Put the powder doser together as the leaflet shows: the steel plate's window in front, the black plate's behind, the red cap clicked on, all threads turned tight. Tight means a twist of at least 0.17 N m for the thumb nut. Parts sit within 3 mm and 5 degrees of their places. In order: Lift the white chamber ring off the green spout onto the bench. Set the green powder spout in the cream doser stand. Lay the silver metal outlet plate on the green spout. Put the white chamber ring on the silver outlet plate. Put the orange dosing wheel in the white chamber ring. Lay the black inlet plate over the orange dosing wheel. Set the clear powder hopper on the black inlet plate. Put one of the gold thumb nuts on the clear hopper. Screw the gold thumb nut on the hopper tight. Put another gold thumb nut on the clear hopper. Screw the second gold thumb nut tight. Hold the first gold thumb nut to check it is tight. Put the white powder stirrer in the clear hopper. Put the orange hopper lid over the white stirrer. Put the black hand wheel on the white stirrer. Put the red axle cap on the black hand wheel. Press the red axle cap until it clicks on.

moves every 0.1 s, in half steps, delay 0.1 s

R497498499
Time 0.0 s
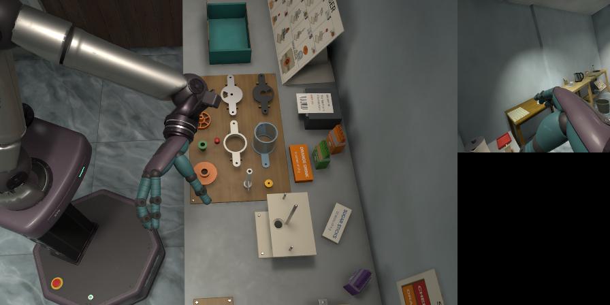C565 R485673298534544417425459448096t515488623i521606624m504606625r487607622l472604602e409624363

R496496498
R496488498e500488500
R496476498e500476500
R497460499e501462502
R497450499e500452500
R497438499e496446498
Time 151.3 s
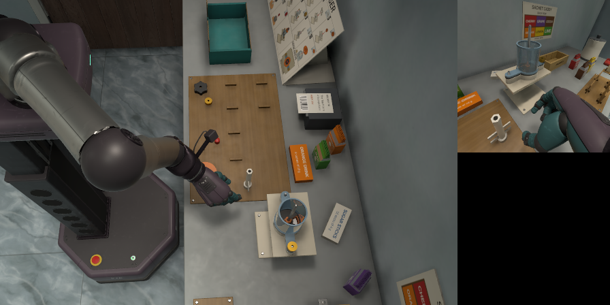C565 R511760342542587527556499417022t515521625i515573626m507543574r490540566l478539560e462642309

R452516625502486499500
R454518624500484500500e544564551
R456518623500484500500e540572558
R457518625500484500500e538574561
R459520625500486500500
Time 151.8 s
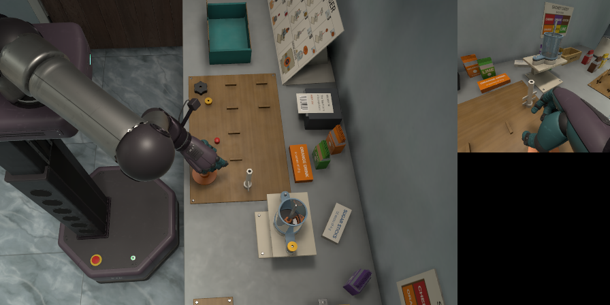C565 R499764371538587532565499424022t515521625i515573626m507543574r490540566l479539560e471655319

R461520624500486500500
R461520624500486500500
R462522626502484499500
R462522626500484500500
R465524622500484500500e516564590
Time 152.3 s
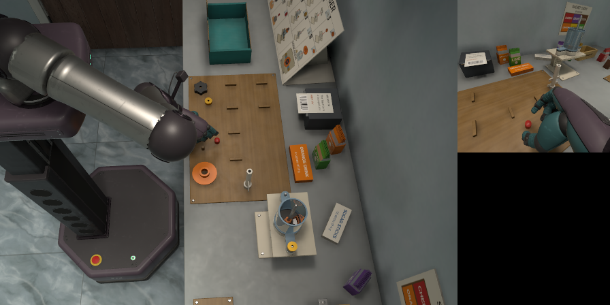C565 R491769398535587536573499432022t515521625i515573626m507543574r490540566l479539560e479670336

R466522612500486500500e507560584
R472520591502488499500
R476516567502492499500
R486510536
R492504514500498500500
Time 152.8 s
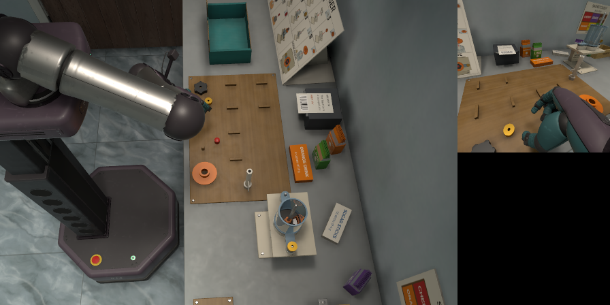C565 R485774421531586539579499439022t515521625i515573626m507543574r490540566l479539560e481682353

hold
hold
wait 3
R500498496
hold
hold
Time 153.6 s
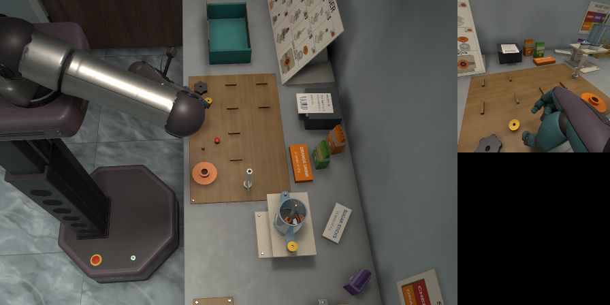C565 R484774423531587539580499440022t515521625i515573626m507543574r490540566l479539560e481683355

hold
hold
R505512513
R515524526
R522540538
R524546537
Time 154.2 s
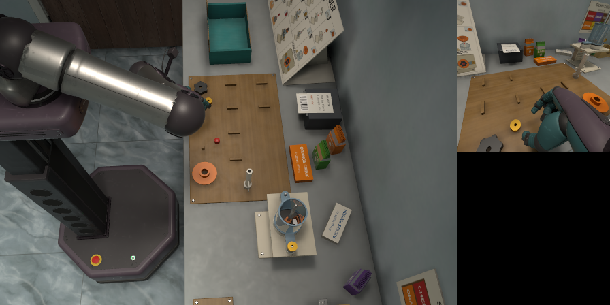C565 R485775423531587539580499440022t515521625i515573626m507543574r490540566l479539560e481684356

R519548528e498520540
R514542520e504506546
R509526511e505496536
R503512505
hold
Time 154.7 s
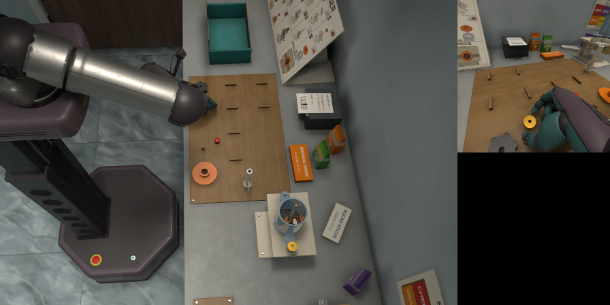C565 R490785431531587539580499440022t515521625i515573626m507543574r490540566l479539560e481687365

Rt500506500i500493500
hold
Ri500493500
Rt500505500i500493500
Rt500505500i500493500
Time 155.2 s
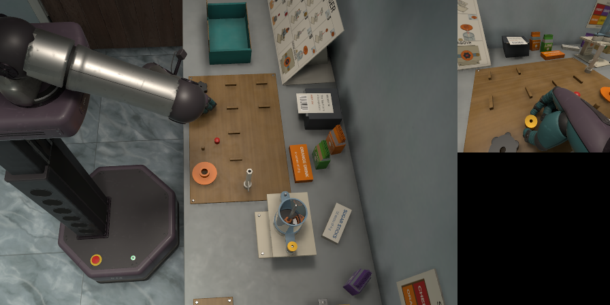C565 R490786431531587539580499440014t515526625i516567626m507543574r490540566l479539560e481687366

Rt500505500i500493500
Rt500504499i500494498
Rt501511496i502487495m500500498r500500498l500501498
Rt502519493i504480492m500500497r500500497l500500497
Rt502521493l501500497
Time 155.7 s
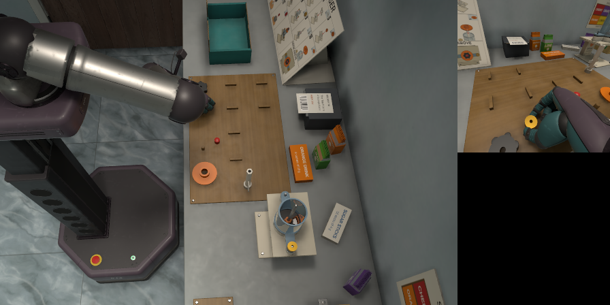C565 R490786431531587539580499440010t515528625i515562626m507543574r490540566l479539559e481687366

R499496498t502522493i503481493m500500497r500500497l501500497
R499484498m500500497r500500497
R499470498t503521494m500500497l500500498
R498458497m500500497r500500497l500500498
R498456497
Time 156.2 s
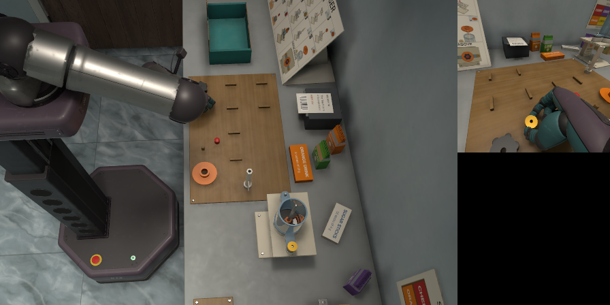C565 R490784431531587539580499440008t515529624i516561625m507543569r490540561l479539555e481686365

R499468498m500500497r500501497l500501498
hold
Rm500500497r500501498l500501498
hold
hold
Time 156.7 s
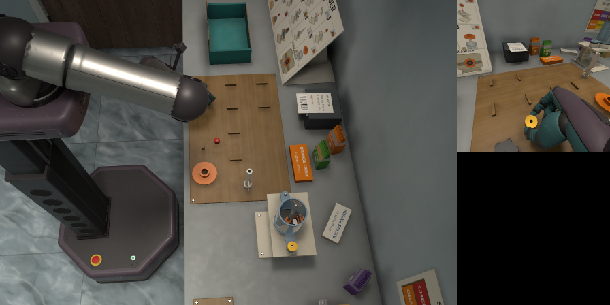C565 R490778431531587539580499440008t515529624i516561625m507543565r490541558l479540553e483682364

R507492480500506500500m500501499r499501499l500501499
R520484458500514500500
R535472429500524500500
R546462408500532500500m500501499r500501499
R554454397500536500500e497462419
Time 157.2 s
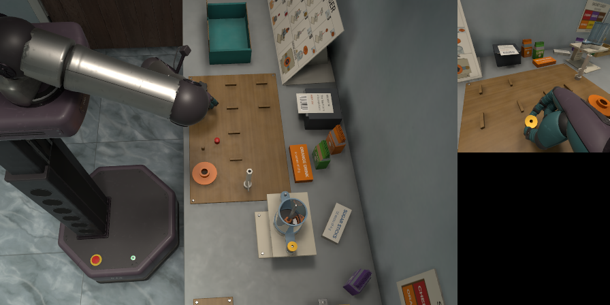C565 R494775423534587536574499433009t515529624i516561625m507544563r490542556l478542551e483680360

R558450392500540500500e491462413
R558450390500542500500
R560452389500542500500
R558454390500542500500
R561454390500542500500
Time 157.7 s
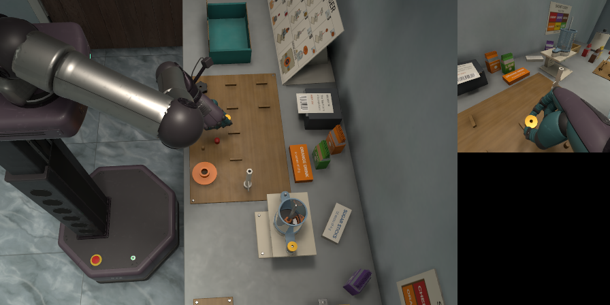C565 R507765400543587525551499414009t515529624i516561625m507545562r490543556l478542551e481671342

R561456390499544498500e478464434
R563458389499544498500e475468438
R561462390500544500500e474474443
R565462388500544500500e474472448
R566464390500544500500e477476456
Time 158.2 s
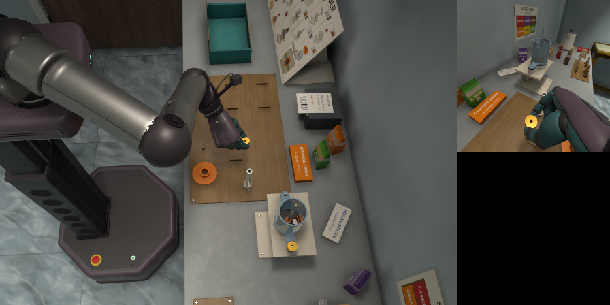C565 R521756375549587510521499402009t515529624i516561625m507545562r490543556l478542551e476663328

R567466389500544500500e480482465
R567470389500544500500e486484476
R568472391500544500500e486492480
R568476394499540498500
R565478400499536498500
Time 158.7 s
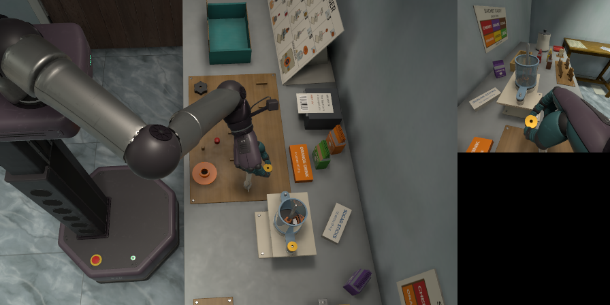C565 R536750351549587494489499401009t515529624i516561625m507545562r490543556l478542551e472659320

R554484418499528498500
R541486439500522500500
R522490466
hold
hold
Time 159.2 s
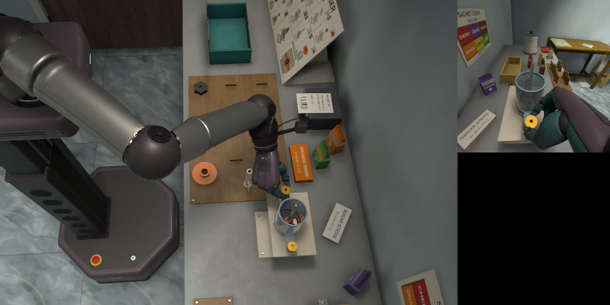C565 R545747336548587485471499404009t515529624i516561625m507545562r490543556l478542551e472659320

R497498499
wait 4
R497498502
hold
hold
hold
R500504500
R502512499
R500518500
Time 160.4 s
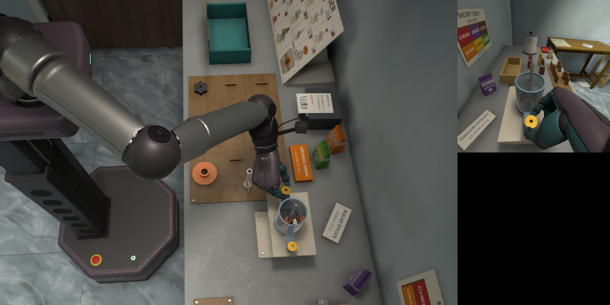C565 R545747336548587485471499404009t515529624i516561625m507545562r490543556l478542551e472659320

R500518500
R498518501
R498516501500502500500
R497510502500510500500
R497504502500520500500
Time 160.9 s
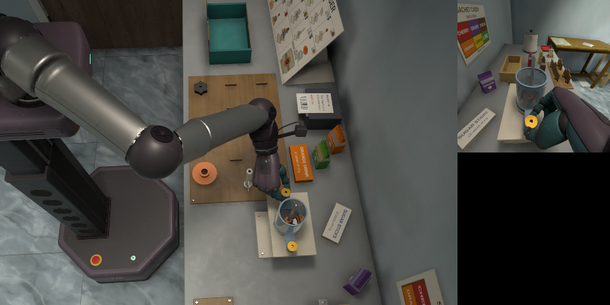C565 R546751336548587485471499404009t515529624i516562626m507545562r490543556l478542551e472661321

R498502504500528500500
R498502504500532500500e514528529
R498502504500534500500
R498502504500534500500
R499500503500524500500
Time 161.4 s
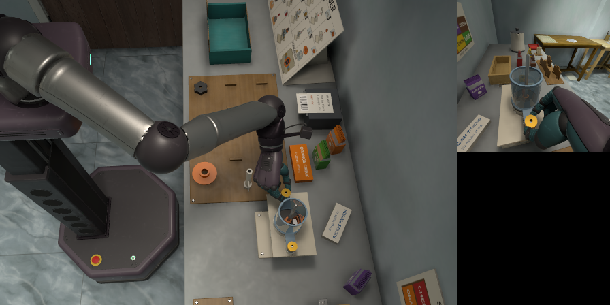C565 R546752336544586476454499411009t516529624i516562626m507545562r490543556l478542551e475665326

Rt501516495i502485495
Rt501505499i501495499
Rt500499500i500501500
Rt500497500i500503500
Rt500495500i500505500
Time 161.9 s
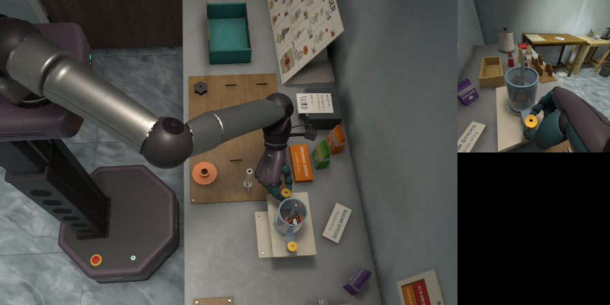C565 R546752336542586471445499417011t516528625i516563626m507545562r490543556l478542551e476667329

Rt500490499i500511499m500499505r500500503l500499504
R497498499t500493500m500499506r500499504l500499503
Ri499506500m499500507r500498507l501498506
Rt499500500i499501500m499500506r500499504l500500503
Rm500500505r500501504l500500503
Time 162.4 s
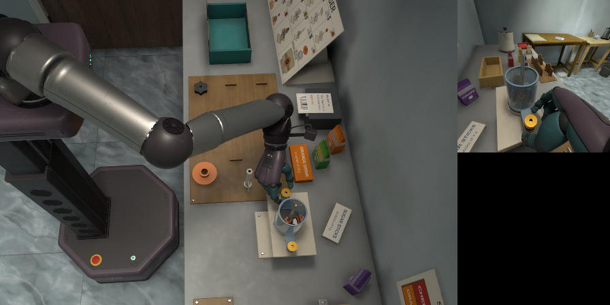C565 R546752336541586472445499417025t515519624i515574625m506544569r490541561l478540556e476667329

Ri500499500m500499504r500500502l500500502
Rm500500502r500500502
Rm500500502
Rm500500501r500500501l501500501
Rr500499501
hold
R496498505r500499501l500499501
R482498529
R472498556
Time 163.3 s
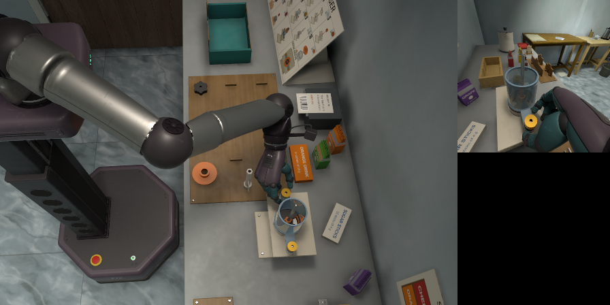C565 R546752336541586472445499417023t515520624i515574625m506544574r490540565l479540559e476667329

R495498568
R531498558
R557500527
R558500496
R544498468
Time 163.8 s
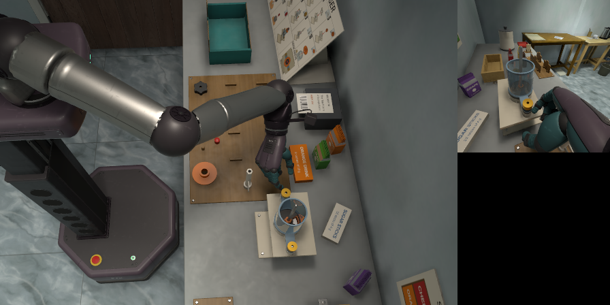C565 R548752347541586471445499417023t515520624i515574625m506544574r490540566l478539560e480668337

R529496451500500500500
R506498439
R479500436i500506500
R450500457i499507501e474494439
R432500486
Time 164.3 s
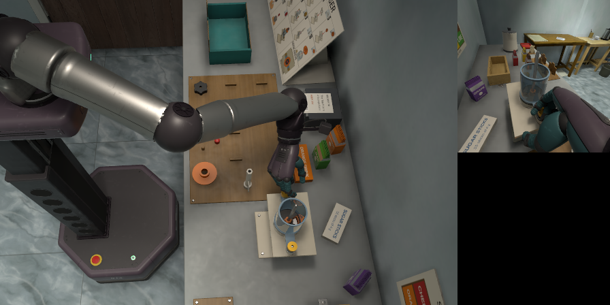C565 R554752339541587471444498417022t515520624i516570625m506544574r490540566l478539560e480668337

R434498529i500501500
R453500558i500498500
R495500568
R533500557
R556500525
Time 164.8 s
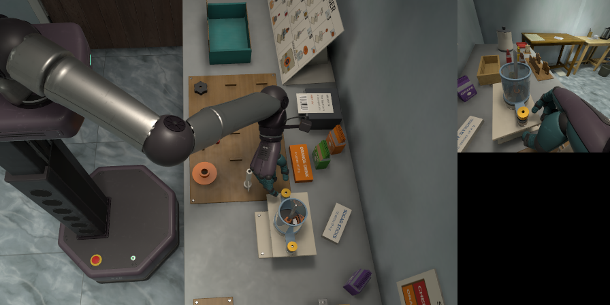C565 R543752343541587472445499417024t515520624i515574626m506544574r490540566l478539560e478667332

R557498495
R545498467
R531496450
R506498439
R479500436i500506500
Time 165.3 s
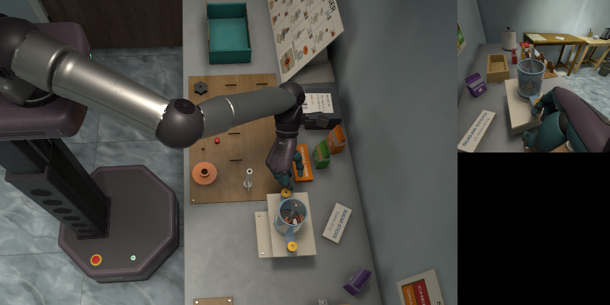C565 R554752344541587471444499417021t515520624i515568625m506543574r490540566l478539560e481669340

R448502458i499507500e474496439
R431500489
R434498529i500501500
R453498558i500499500
R494500566i500498500
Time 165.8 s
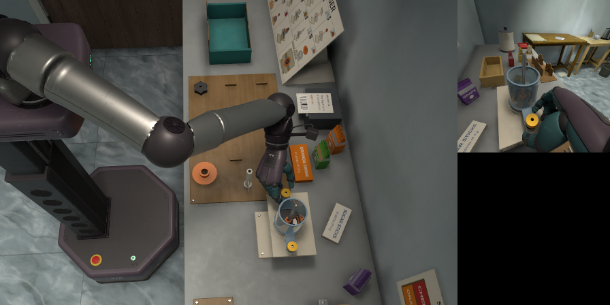C565 R545752337541587472445499417024t515520624i515575625m506544574r490540566l478539560e477667329

R533500557
R556500525
R558498496
R546498468
R531496450
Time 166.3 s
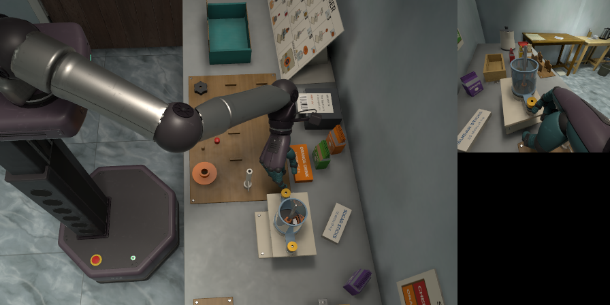C565 R551752347541587471445499417023t515520624i515573625m506544574r490540566l478539560e481669339

R506498439
R479500436i500506501
R450502457e470496436
R432500486i499506501
R434498529i500501500
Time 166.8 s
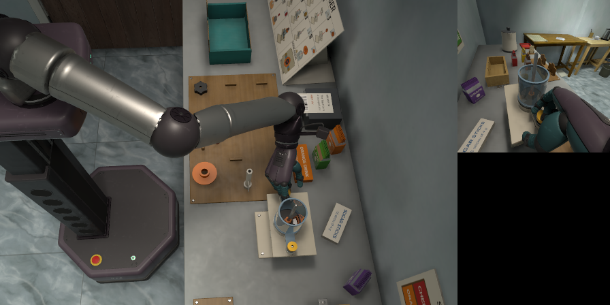C565 R551752336541587471444499417023t515520624i515573625m506544574r490540566l478539560e479668334

R453498558i500499500
R495500568
R533500557
R556500525i500499500
R557498495
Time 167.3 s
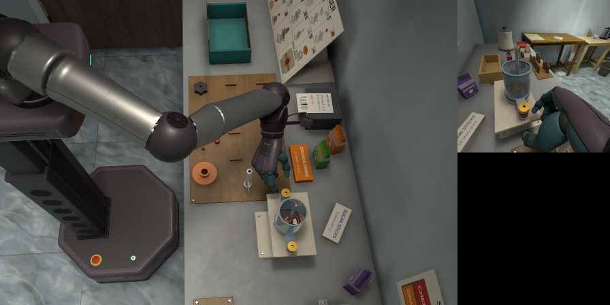C565 R545752346541586471445499417024t515520624i515574626m506544574r490540566l478539560e479668335

R545498467
R531498450
R506500439
R478500439i500506500
R448500458i499507500
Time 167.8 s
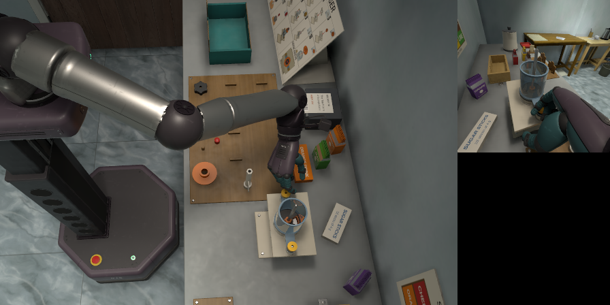C565 R555752341541587471445499417021t515520624i516568625m506544574r490540566l478539560e481669339

R431498489
R435498528i499500500e485500470
R452500556i500498500
R494502566
R533500557
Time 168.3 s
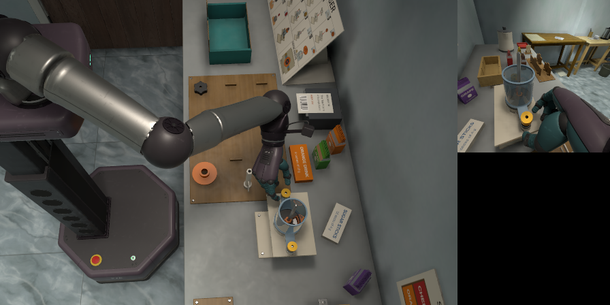C565 R543752340541587472445499417024t515520624i515574625m506544574r490540566l478539560e477667330

R557498527
R558498496
R545498467
R531498450
R506500439i500503501
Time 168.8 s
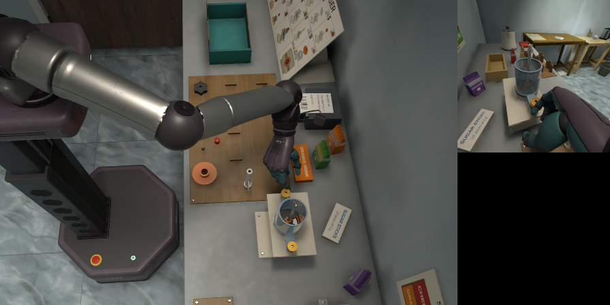C565 R552752347541587471444499417022t515520624i515572625m506544574r490540566l478539560e481669340

R479500436i499506501
R450500457i499507501
R434498483
R450496501i500501500
R476496502i500499500
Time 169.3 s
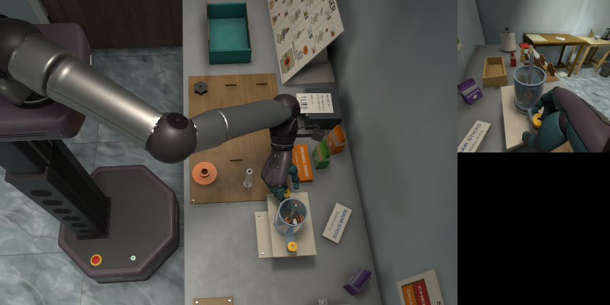C565 R550752336541587471445499417024t515520624i515574626m506544574r490540566l478539560e477667331

hold
hold
Ri500499500
hold
hold
R482500529e501510506
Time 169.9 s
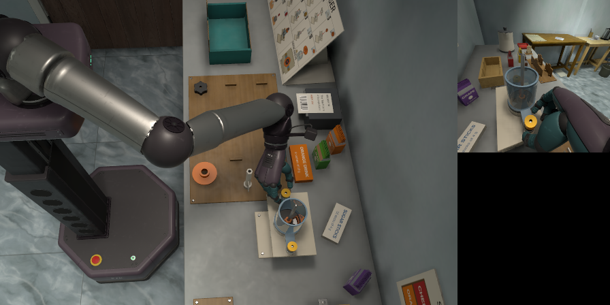C565 R546752336541587471445499417023t515520624i515573626m506544574r490540566l478539560e477666329

R473502557e505514516
R495502570
R530500556
R556500525
R558500496
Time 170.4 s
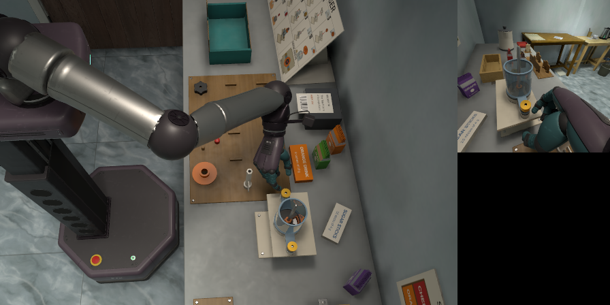C565 R547752347541587471445499417023t515520624i515573626m506544574r490540566l478539560e479669334

R546498468
R531496450
R506498439
R479500436i500506500
R448500458
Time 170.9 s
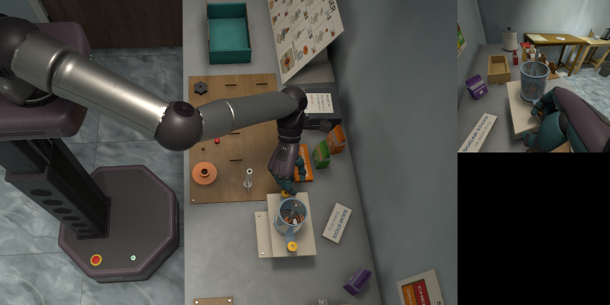C565 R554752340541587471445499417021t515520624i516568625m506544574r490540566l478539560e481669339

R431500489
R434498529i500500501
R452498556i500499500e501508502
R494500566
R535500556
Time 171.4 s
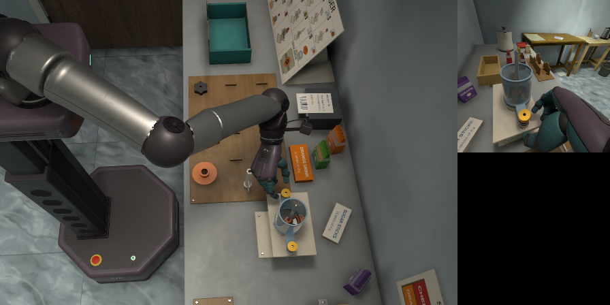C565 R543752342541587472445499417023t515520624i515574625m506544574r490540566l478539560e477667330

R559498526
R558500496
R544500468
R529498451
R506498439i500503501
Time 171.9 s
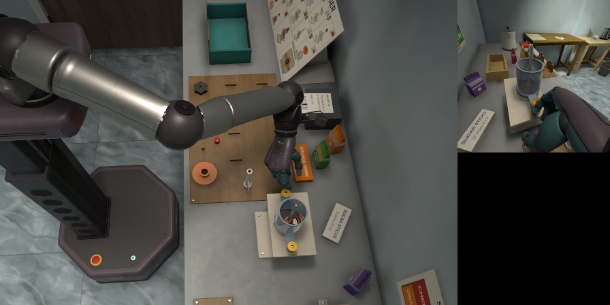C565 R553752345541587471444499417021t515520624i515569624m506544574r490540566l478539560e481669340

R479500436i499506501
R449500456i499507501
R431500489
R435498531i500500501e487500473
R453498558i500499500e498508501
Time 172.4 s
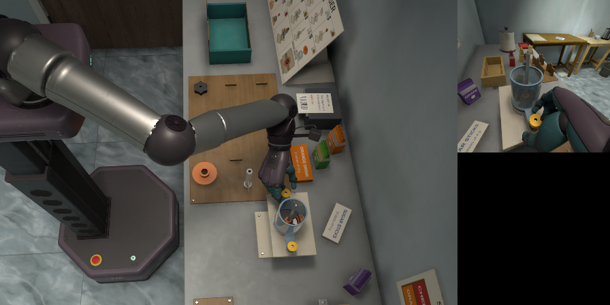C565 R547752337541587472445499417024t515520624i515575625m506544574r490540566l478539560e477667331

R494500566i500498500
R534500554
R556500525
R558500496
R545498469
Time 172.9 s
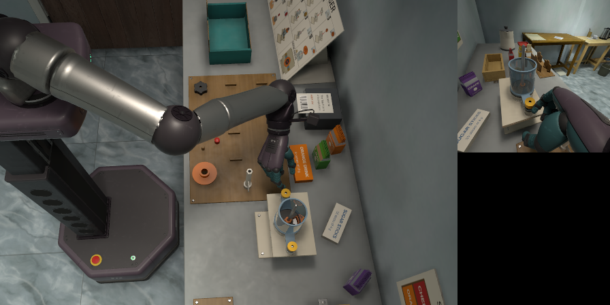C565 R549753347541587471445499417023t515520624i515573626m506544574r490540566l478539560e480669337

R532496451
R506498439
R479500436i500506500
R449500456
R430500487i499505500
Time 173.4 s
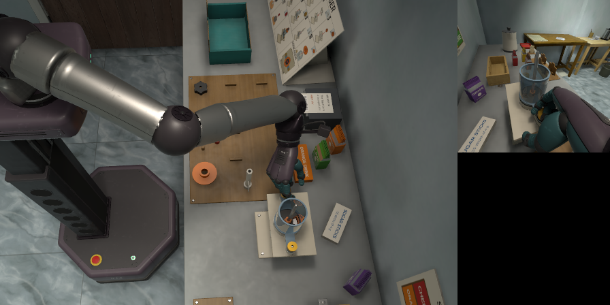C565 R554752339541587471444498417022t515520624i516570625m506544574r490540566l478539560e480669337

R434498529i499500500
R453498558i500499500e497506499
R495498568
R535500556
R556498525
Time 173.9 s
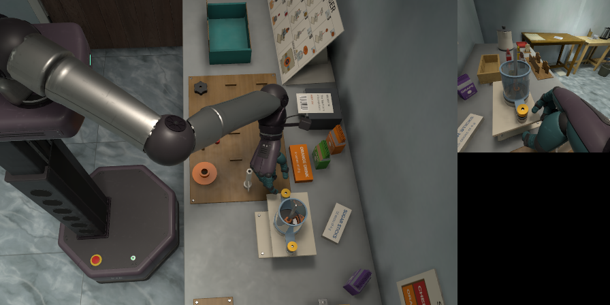C565 R544752345541587472445499417024t515520624i515574625m506544574r490540566l478539560e477668331

R557500495
R544498468
R532498451
R506498439i500503501
R480500438
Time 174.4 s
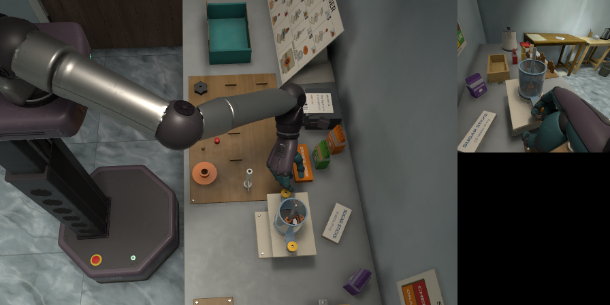C565 R554752343541587471445499417021t515520624i516568624m506544574r490540566l478539560e481670340

R449500456i499507501
R433500488
R434498529i500501500
R453498558i500499500e497508499
R494500566i500498500e513516534
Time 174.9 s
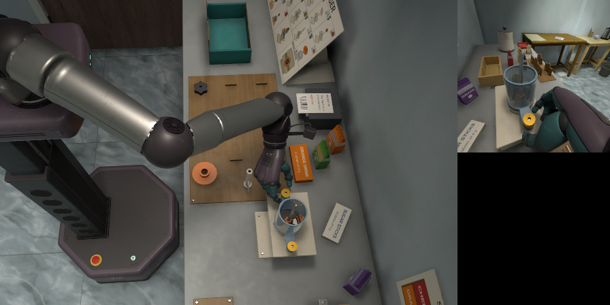C565 R544752339541587472445499417024t515520624i515575626m506544574r490540566l478539560e477667330

R535500556
R556498525
R558500496
R544498468
R532498451
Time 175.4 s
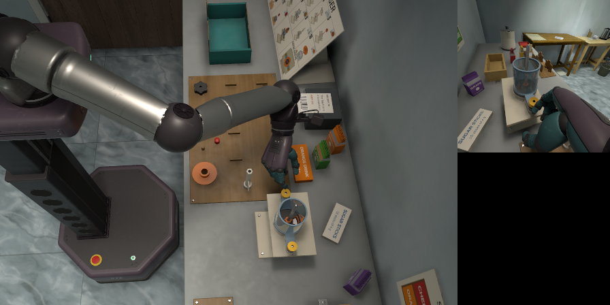C565 R552753346541587471445499417023t515520624i515572625m506544574r490540566l478539560e480670339

R506498439i500503500
R480498438i500506500
R450498457i499507500
R434498483
R450498501i500500501
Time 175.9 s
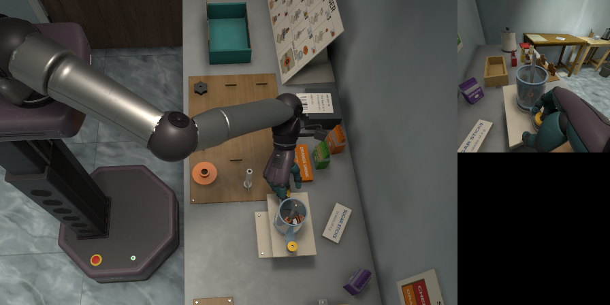C565 R550752336541587472445499417024t515520624i515574625m506544574r490540566l478539560e478668334

R476496502i500498500
R497496502i500498500
hold
hold
hold
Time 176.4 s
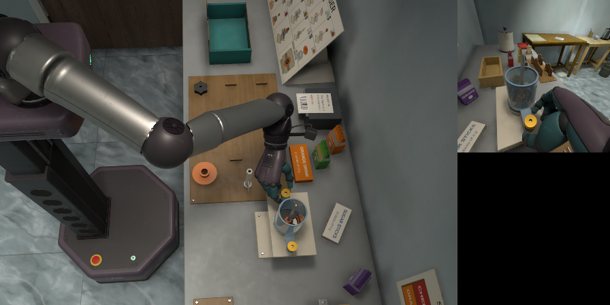C565 R546752337541587471445499417023t515520624i515573625m506544574r490540566l478539560e476667329

R482500529
R474500555
R494502569
R530500556
R555500526
R558500496e516516544
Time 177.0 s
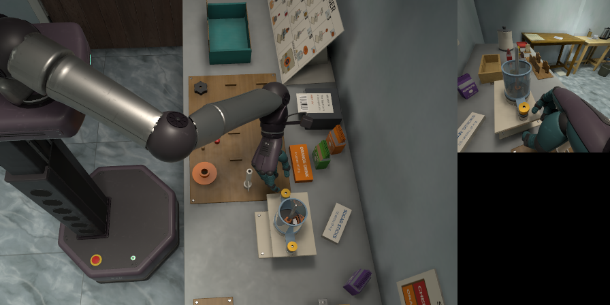C565 R544752345541587472445499417023t515520624i515573625m506544574r490540566l478539560e479668335

R545498467
R529498451
R506498439
R478500439i500505501
R450500457i499506501
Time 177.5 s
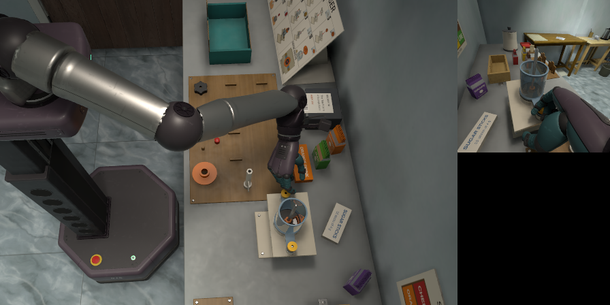C565 R555752341541587471445499417021t515520624i515569625m506544574r490540566l478539560e480670339

R432498491
R434498529i500500499
R453498558i500499500
R495500568
R534500559
